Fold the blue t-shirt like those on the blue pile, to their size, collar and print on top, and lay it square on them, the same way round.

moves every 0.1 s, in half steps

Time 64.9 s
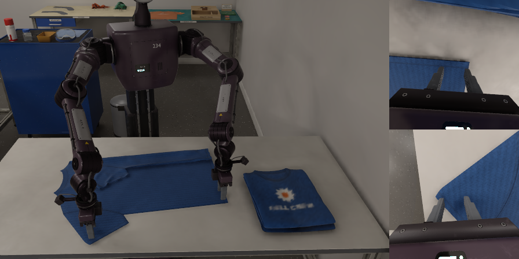C530 R412733470500600500483500599042e391627533 L531733522500600500517500401044e538623586

R497506505 L500508504
R497508505 L501508503
R497508505 L501510503
R497508505 L500510504
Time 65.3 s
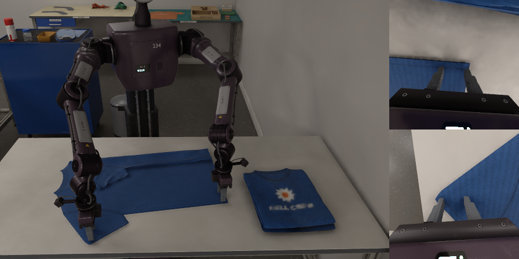C530 R411735470500600500483500599042e392629534 L531735522500600500517500401044e536624585

R497508505 L502508505
R498504504 L503506504
R499502506 L500504504500500500497
hold
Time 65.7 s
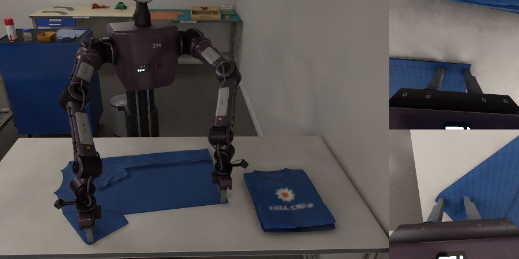C530 R411737469500600500483500599042e394630534 L531736522500600500517500401044e536626585

hold
R499502506 L501502503500500500496
L501502503
L501502503500500500503
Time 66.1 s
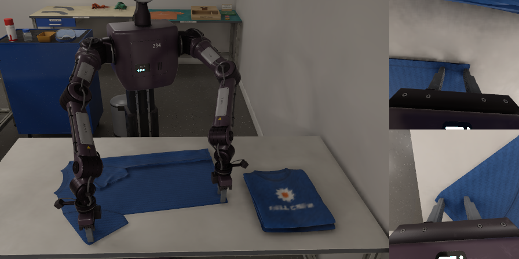C530 R411737469500600500483500599042e394630534 L531737522500600500517500401040e535626585

hold
hold
R498502508500500500495 L500502504
R497502510500500500490 L499502506498500499490
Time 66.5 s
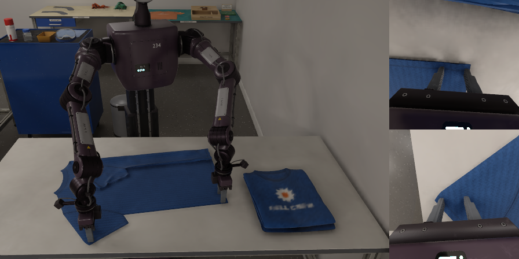C530 R411737469500600500483500599042e394630534 L531737522500600500517500401042e535626585

L500502509
R498502512500500500490 L499502511500500500490
R497502514500500500490 L499502511500500500490
R498502512500500500490 L500502509
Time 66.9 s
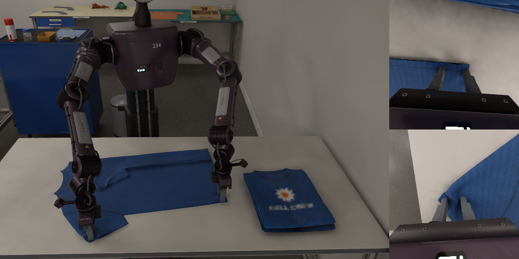C530 R411737470500600500483500599027e392629534 L531737523500600500517500401033e537625586

R498502512 L500502509500500500490
R498502512502500501497 L500502509500500500490
R498502512 L500502509500500500490
R498502512500500500495 L500502509500500500490
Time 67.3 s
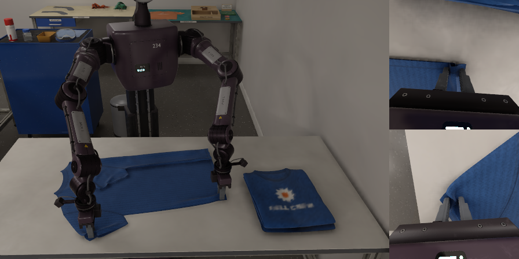C530 R411737471500600500483500599019e390629534 L530737524500600500517500401022e538625586

R498502512 L499502511
R496502512500500500495 L498502508500500500496
R498502512 L500502509
R499502511500500500497 L499502511500500500496
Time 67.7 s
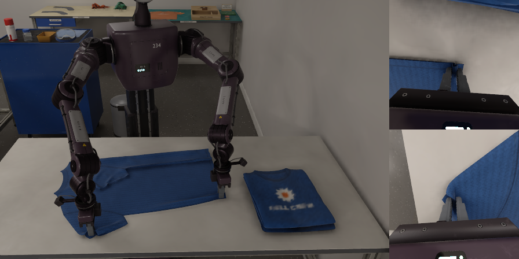C530 R410737473500600500483500599009e387628534 L530737525500600500517500401011e539625587

R498502512 L499502511
L500502509
R497502510 L500502509
R497502510 L500502509
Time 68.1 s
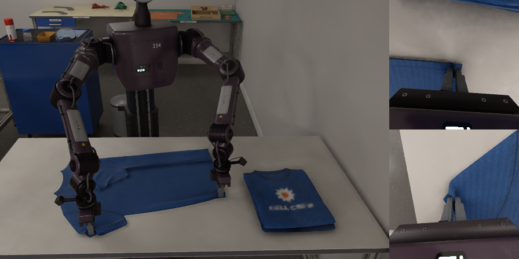C530 R410737473501600499483501598005e386628534 L530737526500600500517500401006e540624587

hold
hold
hold
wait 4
R499496511 L499500506499500502500
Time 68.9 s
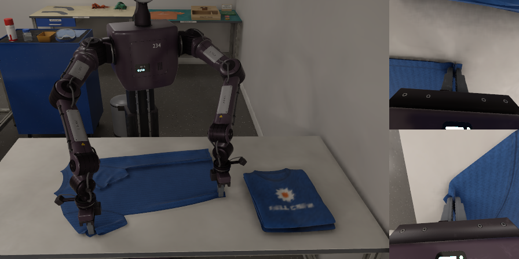C530 R410736474501600499483501598005e385627534 L530736526500600500517500401006e540624588

R499490511 L501498507497500501500
R499484511 L501496507
R499480511 L499494506496500498500e501492498
R498476512 L500492504496500500500
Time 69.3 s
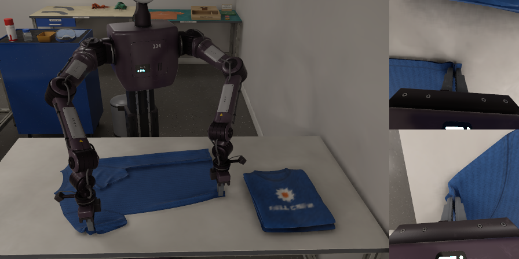C530 R410733475500600500483500598005e382625534 L530736527501600498516497401005e542623589

R498474512497500501500 L502492505496500500500
R497474514e487478500 L501492507494500499500
R498472517 L500490509494500499500
R498470520498500499500 L500488509494500499500
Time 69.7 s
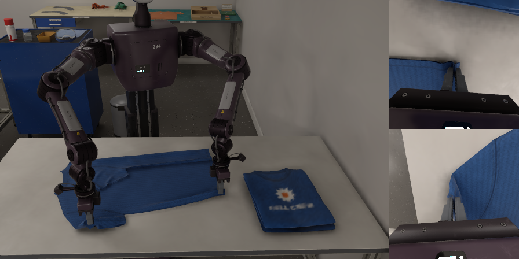C530 R409728478500600498483502598005e376620534 L530734528501600493517493402005e546621591

R497468523 L500490509494500499500
R496466525497500501500 L500490509494500499500
R496466528496500500500 L499488511491500500500
R496466532496500498500 L500488513491500500500
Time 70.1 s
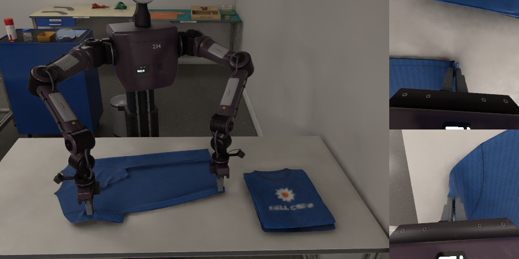C530 R408721483501600495483505598005e367616537 L529732529502599488516487402005e550619594

R494466536496500498500 L500488513492500498500
R492466539496500500500 L500488513492500498500
R493466542494500499500 L499488515491500500500
R494468545494500499500 L498490517489500499500
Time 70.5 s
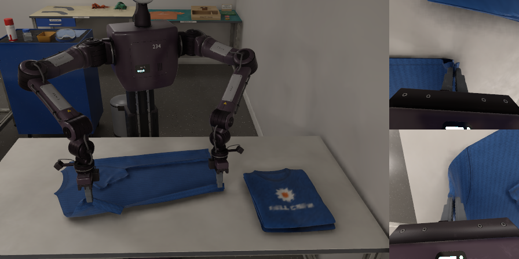C530 R407713492502600491483509598005e357612542 L529729532503598481516481403005e554617599

R492470548494500499500 L498490517489500499500
R492474553494500499500 L498490520490500497500
R491476554494500499500 L498488520490500497500
R490478556494500499500 L498490520491500500500
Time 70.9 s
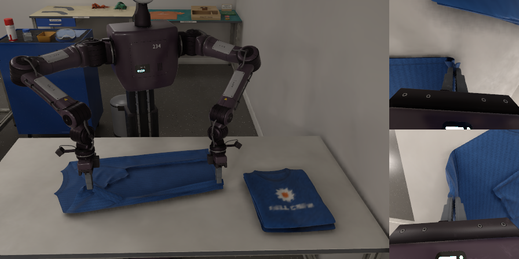C530 R405708503502599486483514598005e347611549 L528727536505596474516473405005e559616604

R491482559494500499500 L498492520491500500500
R490486561492500498500e467496532 L498494521489500499500
R490488561491500500500 L497494523489500499500
R489494562491500500500 L497496523489500499500
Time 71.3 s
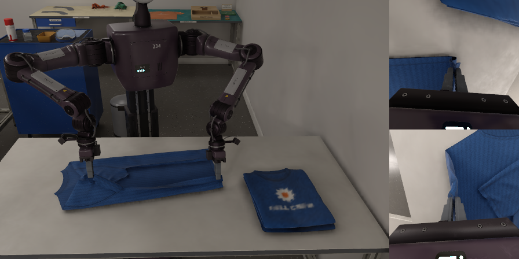C530 R403705516503598480483521596005e338610557 L528726540505594466516466407005e563615610

R489498562492500498500 L498496521489500499500
R490502561492500498500 L498498521490500497500e513512525
R491508559490500497500 L497498519490500497500e513518527
R491512559489500499500 L497500519489500499500
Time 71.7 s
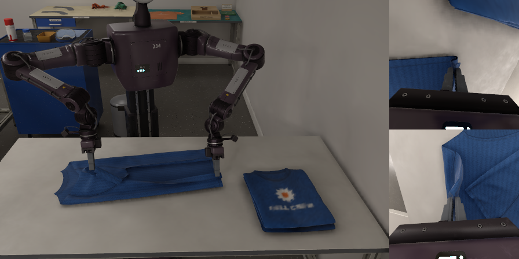C530 R401706529505596473484528595005e331612567 L527726544507591459515458410005e566617616

R491514554489500499500 L497502519489500499500
R490518552492500498500 L497504519489500499500
R492520548490500497500 L498504517489500499500e509514525
R493522546490498497500 L498504517489500499500e506518526
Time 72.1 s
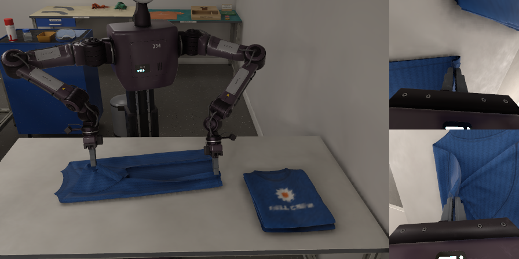C530 R399711540506594465484535592005e326614576 L526727548508587452515451414005e568619621

R494524545490498497500 L499504515492500498500e507518524
R494526540489500499500 L499504515492500498500e506518523
R493526535489500499500e494490515 L499504511489500499500e504514522
R495526529492500498500 L499506511491500500500e501516519
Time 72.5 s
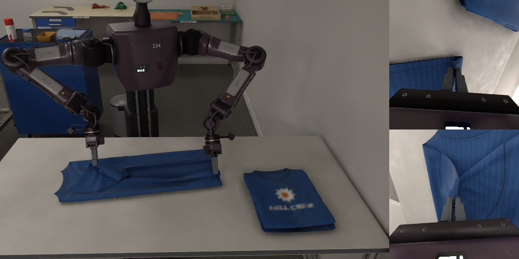C530 R397717548507591459484542590005e323613583 L526728550509584446514445417005e570623627

R496528528492500498500 L499508511494500499500e502516517
R497526523490500497500 L500506509492500498500
R496524520490500497500 L498504508492500498500
R495524518492500498500 L500506509494500499500
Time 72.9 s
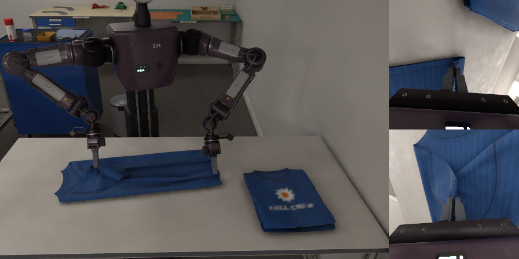C530 R396723553508588454485547587005e324614580 L525729552510581442513441420005e570625630

R497524514492500498500 L501506507494500499500e501512512
R498522512492500498500e517536473 L502504505494500499500e499516515
R499520511492500498500e515538481 L500504504494500499500e500514513
R498518512494500499500e514536487 L498504504
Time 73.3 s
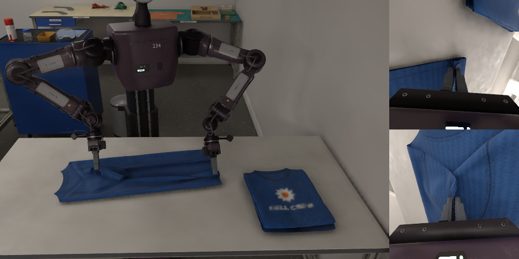C530 R396728556509586449485552584005e328621574 L526731553511578439513438423005e570628633

R500514509494500499500 L500504504496500500500
R499514506 L500504504496500500500
R499512506496502500500 Le499508506
L499500502497500501500
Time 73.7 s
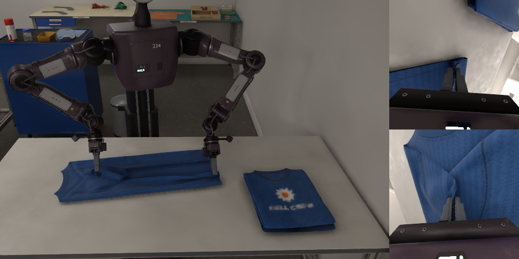C530 R396731557509584446486554583005e330627571 L525731553511577437513436424005e570630634

hold
hold
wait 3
R501500498 L498500499
R501502498
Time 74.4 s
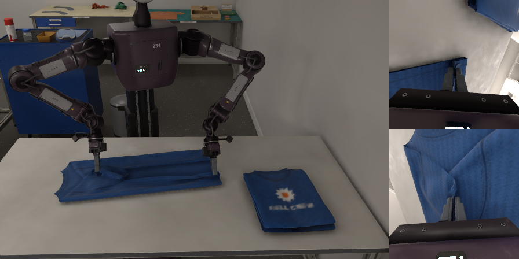C530 R396731556509584446486555583005e330628571 L525732553510577437513436424005e570630634

hold
hold
R501498503
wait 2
R499498502502500501503 L501498503503500499503
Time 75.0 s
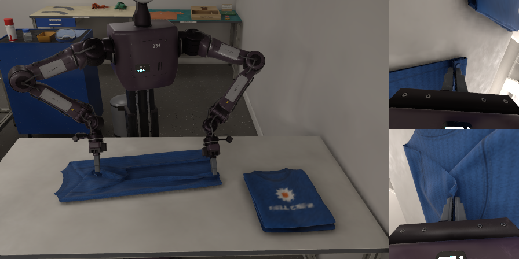C530 R396731556509584446486554583005e330628571 L525732553510577437513436424005e570630634

R499498502502500501507 L501496503504500500506
R501498503503498499500
R500498504504498500513 L500498504504500502513
L500500504504500500500
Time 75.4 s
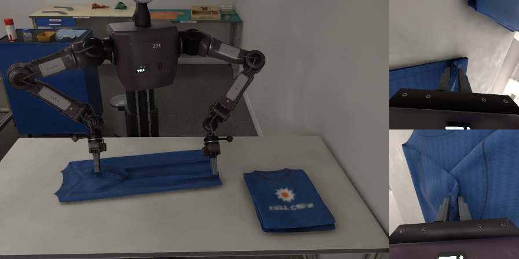C530 R396731556509585449485552584017e329625572 L525731553510579439513438422018e570629634

R500498504502500501506 L501500503504500500508
R500498504504500500500 L499498502504500500500
R501500503506500501500 L499498502506500501500
R503502506512500502500 L497502505514500503500
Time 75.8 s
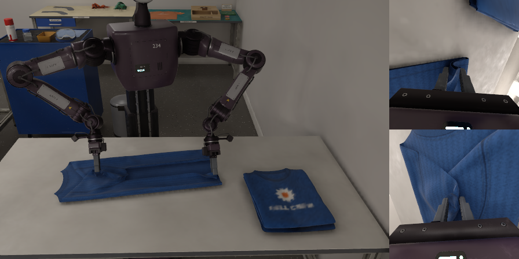C530 R396731557508588452485548586024e329623573 L525732554509582443514443419024e570629633

R503502511520500502500 L497504510525500504500
R500502513523500503500 L498504512528500506500
R500504516525500504500 L500504513529500505500
R501504519525500504500 L499504515529500505500
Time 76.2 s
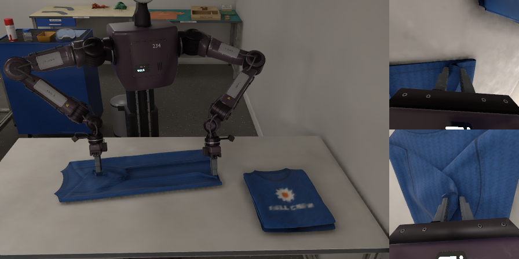C530 R397732559506595468484533593024e327619574 L525733556506592462515461409024e569628628

R500504521524500506500 L498504517529500505500
R500504521524500506500 L497504519528500504500
R501504519522500505500 L497502519525500504500
R501504519519500503500 L497502519522500505500
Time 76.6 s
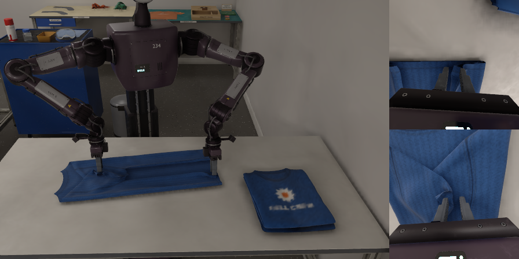C530 R397733563503599484483516597024e329620570 L524734559503598481516481403024e567628622

R500504521517500502500 L498502517519500503500
R502504522514500503500 L497504519517500502500
R502504522514500503500 L496504520517500502500
R504502522514500503500 L498502521517500502500
